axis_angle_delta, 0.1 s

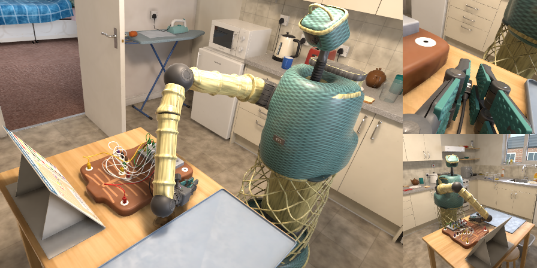R 582 -126 30, -90 -33 -28, -35 94 0, 11. Base. Camera 1241 535 846, -61 -60 -51, -75 65 12

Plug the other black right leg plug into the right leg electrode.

position: -0.1 -0.1 2.1; rotation: 0.36 -0.93 -0.11 4.6; gripper: 0.0
base: 0.0 0.0 0.0
